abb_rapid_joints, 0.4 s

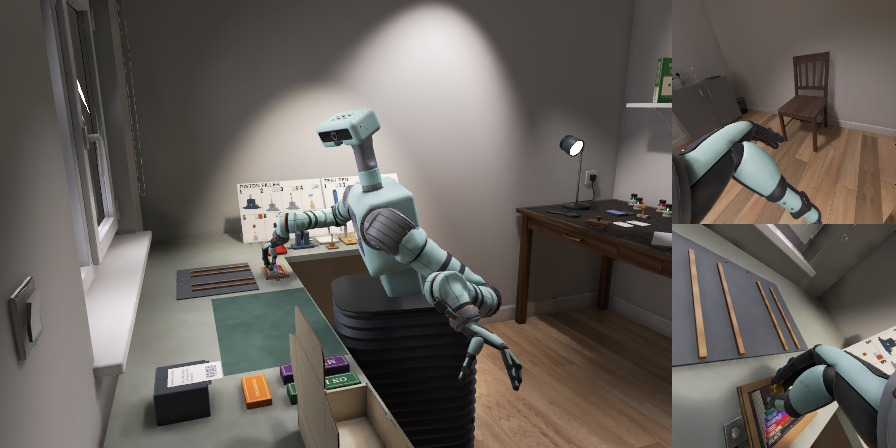R joints 15 68 -13 135 73 -124 134, 409 -368 42, -1 1 -100, 70 -71 -1, 9, tips 14 28 104, 21 49 106, 5 50 106. L joints -40 7 76 138 55 -118 147, -47 628 116, 22 52 -82, 91 -42 -2, 81, tips 13 10 103, 18 -89 104, 3 -90 105. Torso joints 170. Base. Camera 316 1463 649, -9 -97 -24, -100 9 -2
T_ROB_R: MoveAbsJ [14.5,68.4,-12.8,135.5,73.4,-124.4,134.1], vmax, fine, tool0;
T_ROB_R: g_MoveTo 8.9;
T_ROB_R: Set_thumb [14.3,28.2,104.1];
T_ROB_R: Set_index [20.6,48.9,105.8];
T_ROB_R: Set_middle [5.2,50.5,105.9];
T_ROB_L: MoveAbsJ [-40.2,6.9,76.5,138.0,54.7,-117.8,147.1], vmax, fine, tool0;
T_ROB_L: g_MoveTo 80.6;
T_ROB_L: Set_thumb [12.7,10.3,103.3];
T_ROB_L: Set_index [17.8,-89.0,104.3];
T_ROB_L: Set_middle [3.4,-89.5,105.2];
Set_torso [170.3];
Set_base [0.0,0.0,0.0];

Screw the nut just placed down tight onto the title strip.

T_ROB_R: MoveAbsJ [7.5,70.6,-6.8,136.3,66.0,-107.4,112.1], vmax, fine, tool0;
T_ROB_R: g_MoveTo 13.4;
T_ROB_R: Set_thumb [13.8,24.9,104.4];
T_ROB_R: Set_index [20.6,51.0,105.8];
T_ROB_R: Set_middle [5.2,53.3,106.2];
T_ROB_L: MoveAbsJ [-40.3,6.9,76.6,138.0,54.7,-117.6,146.9], vmax, fine, tool0;
T_ROB_L: Set_thumb [12.7,10.2,103.3];
T_ROB_L: Set_middle [3.4,-89.4,105.3];
